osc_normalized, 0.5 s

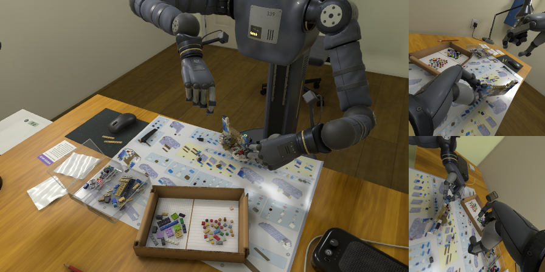R 556 86 178, 19 5 -98, 47 87 13, 35, tips 15 12 111, 15 82 113, 7 43 74, -10 40 66, -21 39 60. L 516 218 84, -20 -80 -56, -97 25 -1, 2, tips 15 -37 124, 23 -55 126, 7 -55 125, -10 -43 56, -22 -42 51. Camera 1018 526 611, -56 -54 -64, -65 76 -7

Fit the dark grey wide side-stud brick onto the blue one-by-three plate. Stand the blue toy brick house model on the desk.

[-0.001, -0.266, 0.063, 0.000, 0.000, 0.000, 0.25, 0.000, 0.000, 0.000, 0.000, 0.000, 0.000, 0.000, 0.000, 0.000, 0.000, 0.000, 0.000, 0.000, 0.000, 0.000, -0.138, 0.218, -0.200, -0.028, 0.010, 0.133, 1.00, 0.000, 0.000, 0.000, 0.000, 0.000, 0.000, 0.000, 0.000, 0.000, 0.000, 0.000, 0.000, 0.000, 0.000, 0.000]
